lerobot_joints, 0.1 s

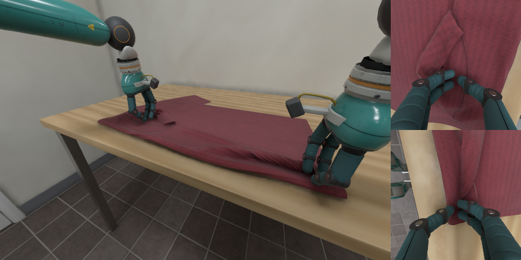R joints 92 48 -81 111 73 -78 85, 446 -77 33, 14 1 -99, 99 1 14, 5, tips 0 -12 145, 12 11 147, -12 10 147. L joints 62 77 -53 94 -100 73 -148, 518 390 29, 14 -1 -99, -99 -1 -14, 4, tips 0 11 145, 12 -10 147, -12 -11 146. Torso joints 449. Base. Head 26 29. Camera 187 40 218, 79 38 -48, 43 -90 0
{"right_j1.pos": 91.5, "right_j2.pos": 47.6, "right_j3.pos": -81.3, "right_j4.pos": 111.0, "right_j5.pos": 72.5, "right_j6.pos": -78.1, "right_j7.pos": 84.8, "right_grip.pos": 4, "right_thumb_x.pos": 0.0, "right_thumb_y.pos": -11.6, "right_thumb_z.pos": 145.4, "right_index_x.pos": 11.5, "right_index_y.pos": 10.6, "right_index_z.pos": 146.7, "right_middle_x.pos": -11.5, "right_middle_y.pos": 10.3, "right_middle_z.pos": 146.6, "left_j1.pos": 62.0, "left_j2.pos": 77.3, "left_j3.pos": -52.8, "left_j4.pos": 93.8, "left_j5.pos": -99.7, "left_j6.pos": 73.0, "left_j7.pos": -148.2, "left_grip.pos": 4, "left_thumb_x.pos": 0.0, "left_thumb_y.pos": 11.2, "left_thumb_z.pos": 145.3, "left_index_x.pos": 11.5, "left_index_y.pos": -10.1, "left_index_z.pos": 146.7, "left_middle_x.pos": -11.5, "left_middle_y.pos": -10.6, "left_middle_z.pos": 146.4, "t1.pos": 449.2, "forward.pos": 0.0, "left.pos": 0.0, "turn_left.pos": 0.0, "pan.pos": 25.8, "tilt.pos": 28.5}

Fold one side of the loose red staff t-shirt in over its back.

{"right_j1.pos": 91.4, "right_j2.pos": 47.5, "right_j3.pos": -81.4, "right_j4.pos": 110.8, "right_j5.pos": 72.3, "right_j6.pos": -77.9, "right_j7.pos": 84.7, "right_grip.pos": 4, "right_thumb_x.pos": 0.0, "right_thumb_y.pos": -11.9, "right_thumb_z.pos": 145.5, "right_index_x.pos": 11.5, "right_index_y.pos": 10.9, "right_index_z.pos": 146.8, "right_middle_x.pos": -11.5, "right_middle_y.pos": 10.3, "right_middle_z.pos": 146.7, "left_j1.pos": 61.9, "left_j2.pos": 77.1, "left_j3.pos": -52.9, "left_j4.pos": 93.7, "left_j5.pos": -100.0, "left_j6.pos": 72.8, "left_j7.pos": -148.1, "left_grip.pos": 4, "left_thumb_x.pos": 0.0, "left_thumb_y.pos": 11.5, "left_thumb_z.pos": 145.4, "left_index_x.pos": 11.5, "left_index_y.pos": -10.4, "left_index_z.pos": 146.8, "left_middle_x.pos": -11.5, "left_middle_y.pos": -11.0, "left_middle_z.pos": 146.6, "t1.pos": 449.2, "forward.pos": 0.2, "left.pos": 0.0, "turn_left.pos": 0.0, "pan.pos": 25.8, "tilt.pos": 28.5}
